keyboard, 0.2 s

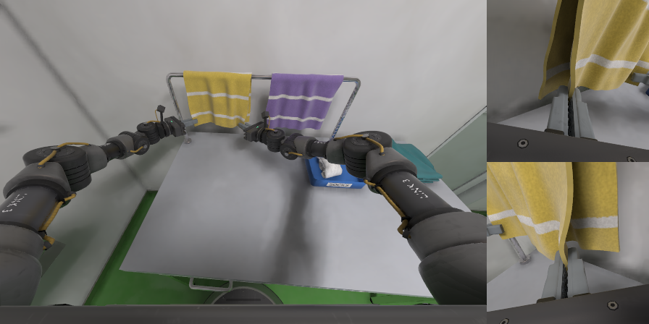R -7 451 663, -66 14 73, 75 5 67, 3. L -237 440 680, 73 14 67, 68 -5 -73, 3. Base. Head 0 47. Camera 1404, 0 73 68, 100 0 0

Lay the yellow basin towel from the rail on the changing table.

R> r15 s22 k5 q1 j5 x3 L> a3 r8 s23 k5 e2 l5 x3
